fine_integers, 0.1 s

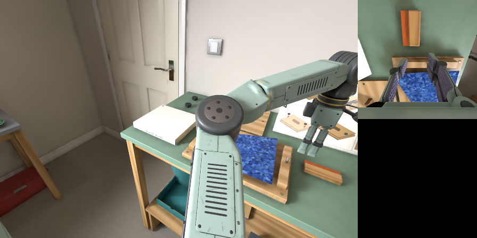R 803 -63 107, 0 0 -100, -100 -1 0, 48. Base. Head 34 31. Camera 230 50 454, 71 48 -52, 56 -83 0
80286,-6349,10709,-22270,22157,-8,4765,0,0,0,5951,5464

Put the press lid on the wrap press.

80335,-6310,10651,-22279,22163,-7,4765,2826,3490,5,5944,5468
